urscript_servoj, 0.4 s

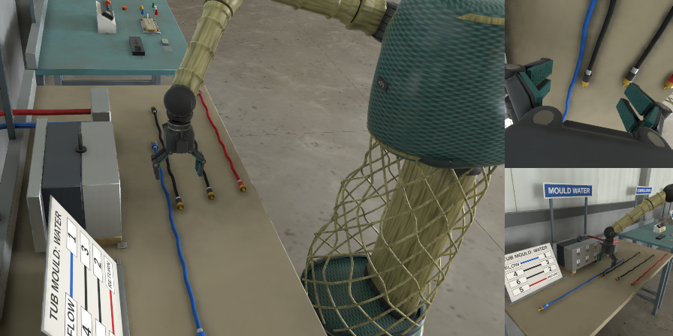R joints 104 15 48 84 -66 -51 -36, 813 9 96, -1 8 -100, -100 -2 0, 112. Torso joints 768. Camera 1036 1191 925, -30 -78 -54, -95 28 12
servoj([1.8076, 0.2617, 0.8453, 1.4676, -1.1492, -0.8950, -0.6238])
rq_move(0)
set_torso([0.768])

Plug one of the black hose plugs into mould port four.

servoj([1.7849, 0.2699, 0.8576, 1.4552, -1.1692, -0.8929, -0.6536])
